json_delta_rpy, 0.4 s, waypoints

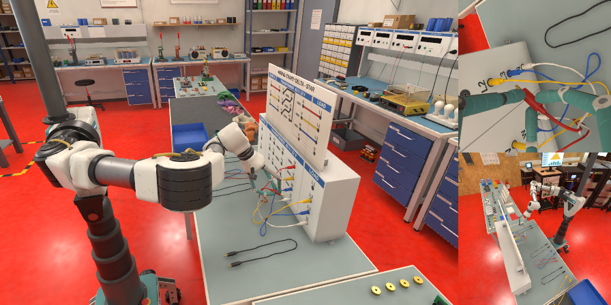R 660 -165 1023, 54 -4 -84, -53 76 -38, 14, tips 0 -20 200, 10 1 196, -10 1 196. Base. Camera 285 -882 1619, 24 85 -48, 96 -27 -1

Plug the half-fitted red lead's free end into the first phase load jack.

{"arm": {"position": {"x": 62.2, "y": -21.0, "z": 10.1}, "rotation": {"roll": -23.0, "pitch": 3.4, "yaw": 32.8}, "grip": 0.06, "thumb": {"thumb_x": 0.0, "thumb_y": 0.4, "thumb_z": 0.0}, "index": {"index_x": -17.9, "index_y": -1.4, "index_z": -6.3}, "middle": {"middle_x": 18.0, "middle_y": -1.7, "middle_z": -6.4}}, "base": {"forward": -0.1, "left": 0.0, "turn_left": 0.0}}
